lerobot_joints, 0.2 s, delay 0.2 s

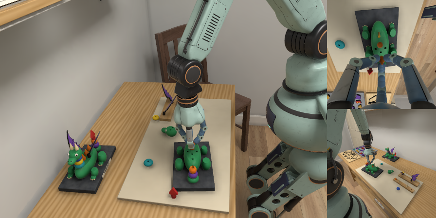R joints -37 29 113 -7 35 -112, 336 271 126, -5 -2 -100, -90 44 3, 11, tips 0 -13 146, 12 7 146, -12 7 146. Torso joints 281. Base. Camera 243 934 684, 22 -81 -54, -98 -20 -8
{"j1.pos": -37.0, "j2.pos": 29.3, "j3.pos": 112.7, "j4.pos": -6.8, "j5.pos": 34.9, "j6.pos": -111.7, "grip.pos": 8, "thumb_x.pos": 0.0, "thumb_y.pos": -12.7, "thumb_z.pos": 146.1, "index_x.pos": 12.1, "index_y.pos": 6.8, "index_z.pos": 145.9, "middle_x.pos": -11.6, "middle_y.pos": 6.9, "middle_z.pos": 146.1, "t1.pos": 280.8, "forward.pos": 0.0, "left.pos": 0.0, "turn_left.pos": 0.0}

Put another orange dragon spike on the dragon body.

{"j1.pos": -36.8, "j2.pos": 31.7, "j3.pos": 112.9, "j4.pos": -7.0, "j5.pos": 31.9, "j6.pos": -111.6, "grip.pos": 0, "thumb_x.pos": 0.0, "thumb_y.pos": -5.4, "thumb_z.pos": 142.4, "index_x.pos": 2.9, "index_y.pos": 1.6, "index_z.pos": 140.6, "middle_x.pos": -1.8, "middle_y.pos": 1.7, "middle_z.pos": 141.0, "t1.pos": 280.9, "forward.pos": -0.2, "left.pos": 0.1, "turn_left.pos": 0.0}
